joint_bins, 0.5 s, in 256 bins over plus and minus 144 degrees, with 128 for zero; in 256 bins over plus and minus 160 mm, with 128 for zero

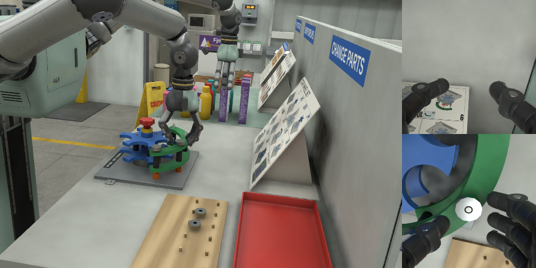R joints 120 16 -112 101 -71 25 154, 504 -45 124, 0 0 -100, 94 35 0, 38, tips 0 -29 145, 23 26 146, 0 27 147, -23 25 146. L joints 136 33 -139 83 -75 40 39, 589 327 214, 0 -1 -100, 0 100 -1, 41, tips 0 30 145, 23 -102 129, 0 -28 146, -23 -100 131. Torso joints 673. Base. Camera 704 -1021 495, -13 93 -34, 98 16 6

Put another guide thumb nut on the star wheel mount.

132 133 121 128 131 130 91 78 128 128 128 128 128 128 128 128 128 128 128 128 128 128 128 128 128 128 128 83 128 128 128 128 128 128 128 128 128 128 128 128 127 128 128 128
